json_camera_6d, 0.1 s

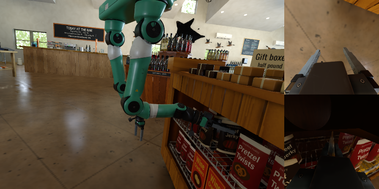R 400 162 694, 92 34 -19, -26 19 -95, 20. L -30 335 1216, -9 97 22, 49 23 -84, 80. Base. Camera 896, 9 -97 -22
{"right": {"position": [0.400, 0.162, 0.694], "rotation": [0.289, -0.920, -0.264, -0.263, 0.189, -0.946], "gripper": 0.020}, "left": {"position": [-0.030, 0.335, 1.216], "rotation": [0.867, -0.036, 0.498, 0.492, 0.232, -0.839], "gripper": 0.080}, "base": [0.000, 0.000, 0.000]}

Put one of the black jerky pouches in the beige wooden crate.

{"right": {"position": [0.340, 0.150, 0.707], "rotation": [0.278, -0.924, -0.264, -0.254, 0.194, -0.947], "gripper": 0.017}, "left": {"position": [-0.032, 0.335, 1.216], "rotation": [0.867, -0.035, 0.498, 0.491, 0.232, -0.839], "gripper": 0.080}, "base": [0.000, 0.000, 0.000]}
